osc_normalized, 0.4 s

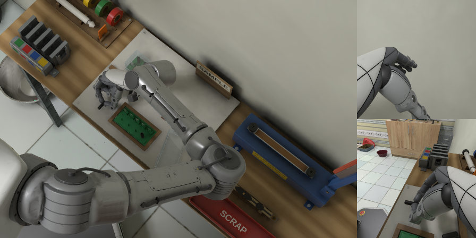R 429 -74 34, -51 14 -85, 26 97 0, 0, tips 18 42 122, 19 61 124, 7 47 73, -11 45 65. L 442 55 699, 36 -89 -28, -91 -26 -33, 104, tips 9 10 133, 25 -112 135, 7 -113 135, -11 -113 131. Camera -13 -516 1665, 29 13 -95, 44 -90 1

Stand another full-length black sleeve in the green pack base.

[-0.046, -0.173, 0.148, -0.212, -0.366, -0.120, 0.99, 0.000, 0.000, 0.000, 0.000, 0.000, 0.000, 0.000, 0.000, 0.000, 0.000, 0.000, 0.000, 0.001, -0.001, 0.000, 0.000, 0.000, 0.000, -1.00, 0.000, 0.000, 0.000, 0.000, 0.000, 0.000, 0.000, 0.000, 0.000, 0.000, 0.000, 0.000]
